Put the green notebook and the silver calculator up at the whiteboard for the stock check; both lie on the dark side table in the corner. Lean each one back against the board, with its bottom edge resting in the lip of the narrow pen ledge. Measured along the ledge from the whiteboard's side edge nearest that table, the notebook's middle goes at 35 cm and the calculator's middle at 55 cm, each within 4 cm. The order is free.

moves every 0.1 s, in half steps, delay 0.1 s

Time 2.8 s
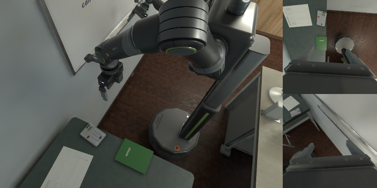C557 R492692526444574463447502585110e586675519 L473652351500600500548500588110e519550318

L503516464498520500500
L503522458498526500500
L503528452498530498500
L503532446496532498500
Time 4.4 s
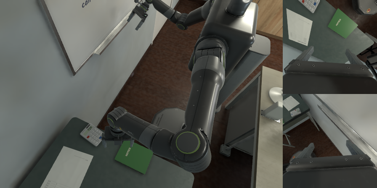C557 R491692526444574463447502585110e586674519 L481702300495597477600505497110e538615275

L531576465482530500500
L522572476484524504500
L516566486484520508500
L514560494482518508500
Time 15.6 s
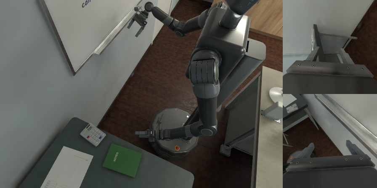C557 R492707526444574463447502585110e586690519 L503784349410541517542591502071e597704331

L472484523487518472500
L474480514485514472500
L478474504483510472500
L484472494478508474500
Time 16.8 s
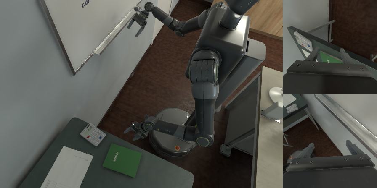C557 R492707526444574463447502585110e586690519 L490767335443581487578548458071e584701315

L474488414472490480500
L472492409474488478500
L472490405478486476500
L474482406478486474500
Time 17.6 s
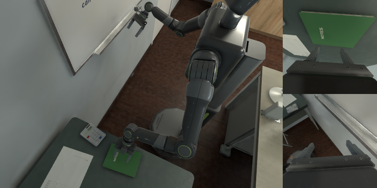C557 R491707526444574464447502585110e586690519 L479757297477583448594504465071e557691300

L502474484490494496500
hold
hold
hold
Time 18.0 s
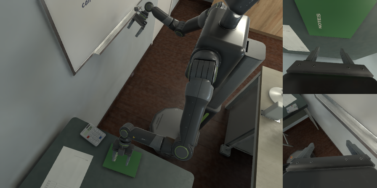C557 R492707526444574463447502585110e586690519 L479752294482580443595500469071e555690299

hold
hold
L504496502
hold
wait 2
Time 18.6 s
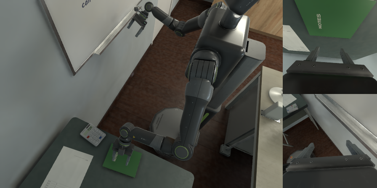C557 R492707526444574463447502585110e586690519 L479752295481580443595500469071e555690299

L498514486502500500500
L493532468504500500500
L485550450506502498500
L481564438508502498500
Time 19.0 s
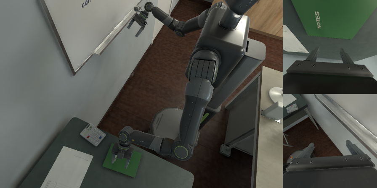C557 R492707526444574463447502585110e586690519 L477759288482582445595500468071e553690299

L485564444510500498500
L489558458508500498500
L494550478
L502540498
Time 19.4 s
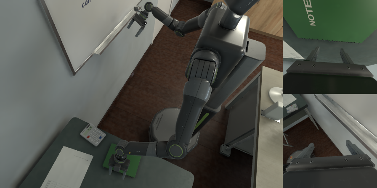C557 R491707526444574464447502585110e586690519 L474773278483585450595500468071e548692302

L510522522
L517506540
L519500550
L519500552
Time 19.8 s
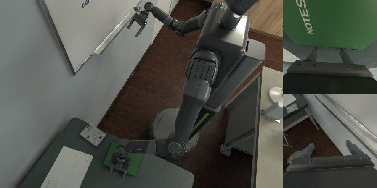C557 R492707526444574464447502585110e586690519 L476776285483585449595500468071e550695306

L519500552
L519500552
L519500552
L519500550
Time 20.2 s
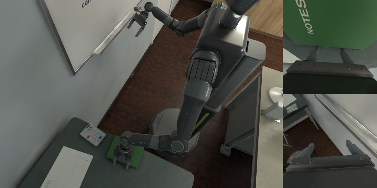C557 R492707526444574463447502585110e586690519 L480776297483584449595500468071e555699310

L517500540
L511498528
L506486512
L502472502500500502480
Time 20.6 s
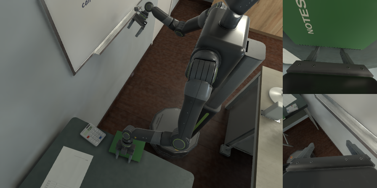C557 R492707526444574463447502585110e586690519 L482774303483585449595500468071e557701312

L506456504498500510500
L510446514496498520500
L516458520495496530500
L520474522495494536500
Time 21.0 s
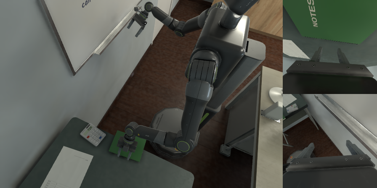C557 R492707526444574463447502585110e586690519 L483765306472580447594512469051e565700310

L522482520493492536500
L522484518493490536500
L524484516495490536500
L528486512497488536500
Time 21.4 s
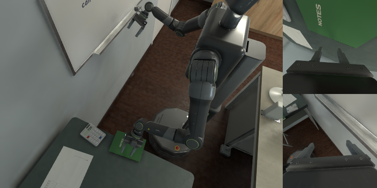C557 R492707526444574463447502585110e586690519 L488761310456568442590537475051e578703316

L532486511497486536500
L534486511495486534500
L536488509495486534500
L538492507497486534500
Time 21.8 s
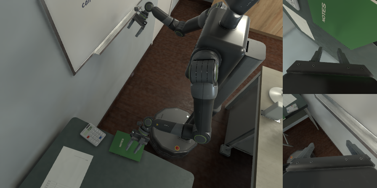C557 R492707526444574463447502585110e586690519 L495759312446554435579558483051e589704324

L542494509497484534500
L546498509497484534500
L548504511497486534500
L552510513499486536500
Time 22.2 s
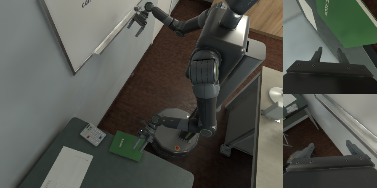C557 R492707526444574463447502585110e586690519 L505758314442538428563577490051e599705334

L554518517499486536500
L556524521499486536500
L558530525501488536500
L558536527503492536500
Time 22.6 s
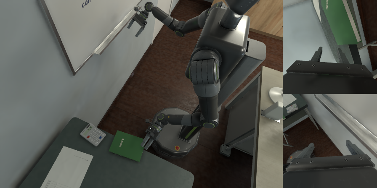C557 R492707526444574463447502585110e586690519 L517764319442522422541591495051e603705345

L553540529505496536500
L547544529505498538500
L536542525505500538500
L520536520505500536500
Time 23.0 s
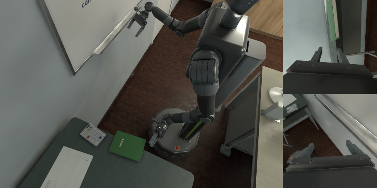C557 R492707526444574463447502585110e586690519 L527773326438507421514599499051e598708353

L494526512504500526500
L472514504502500516500
L476506498
L492502498
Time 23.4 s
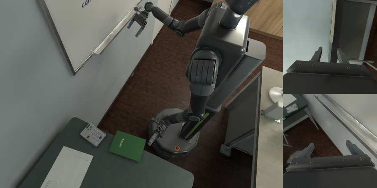C557 R492707526444574463447502585110e586690519 L524776328438500422500600500051e588712356

L502500498500500500500
hold
hold
hold
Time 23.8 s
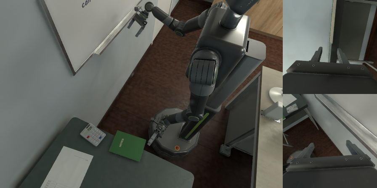C557 R492707526444574463447502585110e586690519 L524776328438500422500600500051e587712356

hold
L500500496
L500502496
hold
L500500498
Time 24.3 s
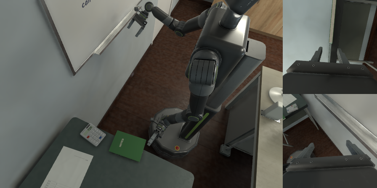C557 R492707526444574463447502585110e586690519 L523777327438500422500600500051e587712356

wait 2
L492500500500500500484
L480500500
L466500501
L458500503
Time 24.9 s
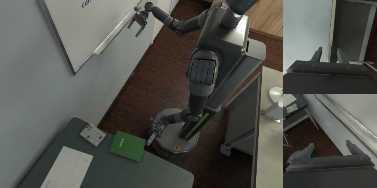C557 R492707526444574463447502585110e586690519 L520777328438499422500600500051e584712356

L452500503
L452500503
L454500503
L456500503500500498500
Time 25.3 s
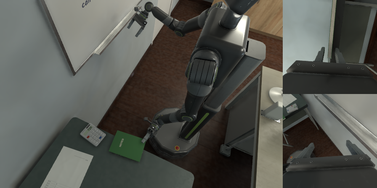C557 R492707526444574463447502585110e586690519 L510777329438499422500600500035e576714356

L464500501
L474498502
L488498500
hold
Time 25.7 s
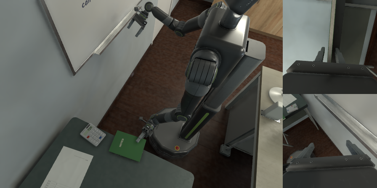C557 R492707526444574463447502585110e586690519 L502777330438500422500600499035e571714357

L502500498
L502500498502500500466
hold
L502500498500500500500
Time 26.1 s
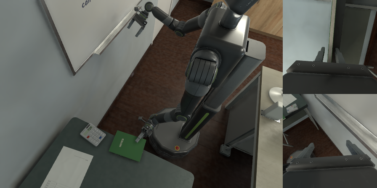C557 R492707526444574463447502585110e586690519 L503777329438500422501600500035e571714356

hold
hold
hold
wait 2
R492494490498500502460 L500494498
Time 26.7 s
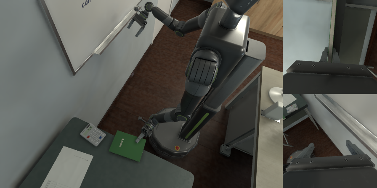C557 R492707526444574463447502585110e586690519 L503777329438500422500600500013e571714357

R478484476494498502460 L500484500
R465472457490494502460 L500466500
R455460437488492502500 L500448500
R453452425486490500460 L488434514496504510500
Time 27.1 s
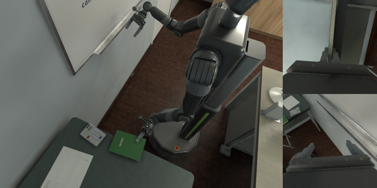C557 R486703520444571458444506583096e579688516 L502772330438502422502600501013e580713354

R455448419486488496461 L465426537492508522500
R459448419488486496500 L451426555489510530500
R463448419490484496500 L445428563491510532500
R465446419490486498500 L447430565493512532500
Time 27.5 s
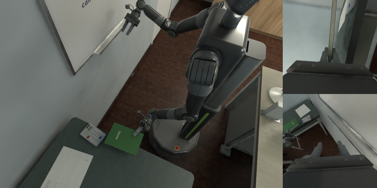C557 R476692503451568446437515576050e564684509 L494757339434488426486599496013e578713358

R467444417488486498500 L451430565493512532500
R467444417488486500500 L453430565495512532500
R465444419486488502500 L453430567495514532500
R461444421484490504500 L455432569497514532500
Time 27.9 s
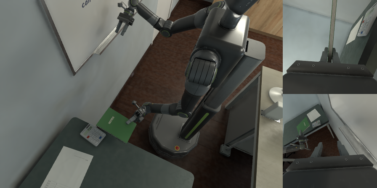C557 R468681485458563435430522567050e553678501 L483742353433469433463593495013e571714364

R457444423482492506500 L457432569499514532500
R455444423480494508500 L457432571499516532500
R453444425480496510500 L457434571501518532500
R453442425478496512500 L457434569503518530500
